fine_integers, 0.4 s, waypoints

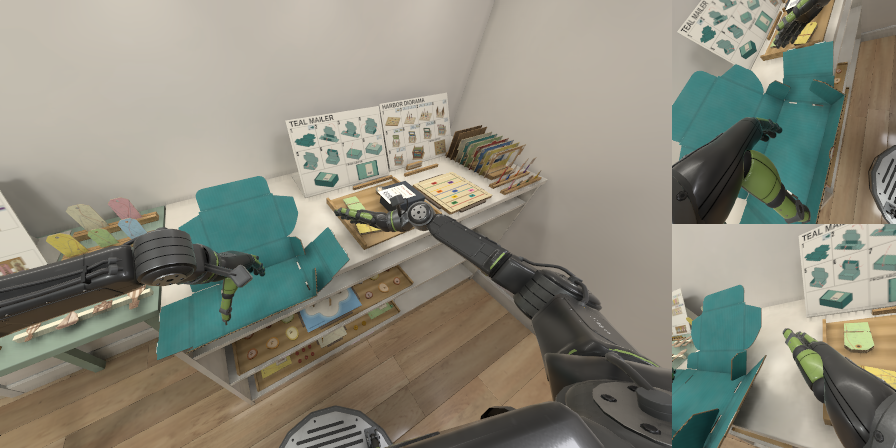R 549 -150 910, -18 79 -59, 98 21 -1, 30, tips 56 104 75, 27 144 97, 5 153 102, -17 145 97, -40 123 85. L 403 124 944, -15 8 -99, -87 46 16, 96, tips 15 17 121, 21 -110 122, 4 -110 123, -12 -111 120, -28 -106 101. Base. Camera 104 -18 1403, 71 -16 -69, -22 -98 0
54930,-15037,91019,-14480,-17876,-7261,2975,5569,10376,7467,2650,14372,9661,452,15329,10223,-1738,14534,9728,-3966,12299,8478,40307,12422,94408,15741,-26103,-2145,9600,1510,1665,12054,2100,-11021,12161,429,-11042,12278,-1243,-11129,11953,-2778,-10614,10098,0,0,0

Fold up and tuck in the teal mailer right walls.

54931,-15045,90995,-14479,-17881,-7257,3084,5573,10376,7466,2659,14524,9505,443,15366,10172,-1733,14531,9732,-3963,12311,8465,40022,10616,93067,19208,-23077,-2330,9600,1516,1667,12053,2096,-11026,12158,424,-11035,12257,-1238,-11080,11946,-2876,-11009,9801,10,-29,-3
